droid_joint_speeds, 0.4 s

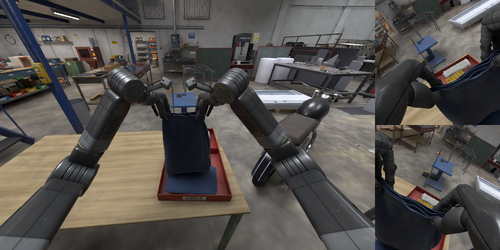R joints 75 19 -41 99 42 -96 52, 552 -48 1243, 18 25 -95, 98 6 20, 0, tips 15 38 125, 22 53 126, 4 53 125, -11 44 120, -27 49 110. L joints 71 20 -33 99 43 -97 43, 554 81 1243, 16 -27 -95, -98 11 -19, 0, tips 15 -40 125, 22 -55 127, 9 -56 127, -13 -47 121, -28 -49 109. Torso joints 382. Base. Camera 84 -1 1496, 84 -1 -54, -1 -100 0

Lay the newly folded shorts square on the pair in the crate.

[-0.24, 0.06, -0.01, 0.26, 0.04, -0.11, 0.15, 1.00, 0.000, 0.000, 0.000, 0.000, 0.000, 0.000, 0.000, 0.000, 0.000, 0.000, 0.000, 0.000, 0.000, 0.000, 0.000, -0.25, 0.07, -0.01, 0.27, 0.04, -0.12, 0.15, 1.00, 0.000, 0.000, 0.000, 0.000, 0.000, 0.000, 0.000, 0.000, 0.000, 0.000, 0.000, 0.000, 0.000, 0.000, 0.000, 0.000, 0.000, 0.000, 0.000]
